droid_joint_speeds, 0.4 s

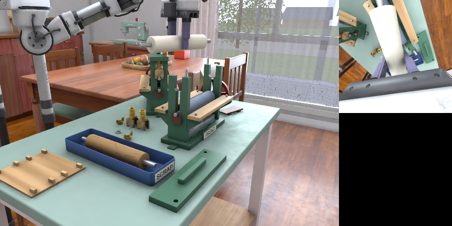R joints -39 113 80 84 -112 -101 -104, 773 -60 1145, 0 0 -100, 82 -57 0, 44. Torso joints 658. Base. Camera 965 -887 1229, -24 91 -33, 97 26 1

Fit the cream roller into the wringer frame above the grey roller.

[0.02, -0.13, 0.22, -0.34, 0.14, 0.09, -0.16, 0.69, 0.001, 0.000, 0.000, 0.000]
